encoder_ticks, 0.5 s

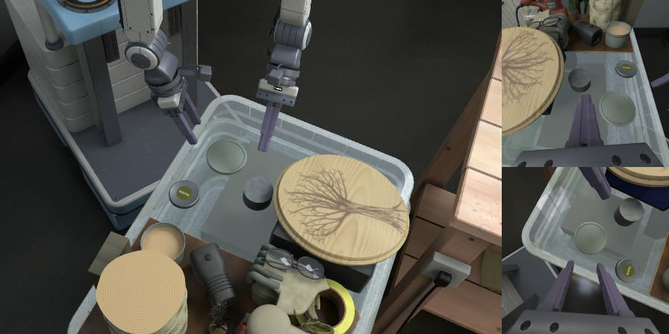R joints -1 35 145 137 21 -7, 594 -120 825, 25 25 -93, 77 -64 3, 44. L joints -13 48 126 138 39 7, 712 -17 831, 44 -53 -72, -76 -65 1, 0. Torso joints 697. Camera 1211 -491 1807, -40 36 -84, 57 82 8
2038,2452,3699,3607,2292,1973,44,1904,2590,3486,3622,2493,2125,0,697

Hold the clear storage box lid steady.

1994,2499,3693,3769,2340,1992,44,1858,2620,3436,3646,2433,2137,0,697
